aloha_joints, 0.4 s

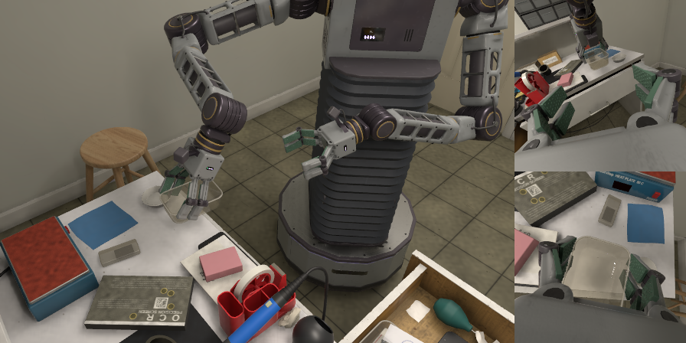R joints 52 68 -59 99 -138 83 82, 626 -520 84, 34 -45 -82, -79 -62 1, 84. L joints 25 10 -58 105 -150 32 -2, 483 -258 119, 40 -88 -24, -91 -41 0, 104. Torso joints 267. Camera 1258 -292 707, -77 -6 -64, -8 100 0
[0.445, 0.174, -1.017, 1.840, -2.617, 0.567, -0.030, 0.93, 0.915, 1.189, -1.026, 1.733, -2.412, 1.445, 1.439, 0.75, 0.267]

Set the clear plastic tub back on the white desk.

[0.445, 0.231, -0.985, 1.972, -2.614, 0.715, 0.010, 0.93, 0.874, 1.178, -1.037, 1.598, -2.413, 1.241, 1.292, 0.73, 0.267]
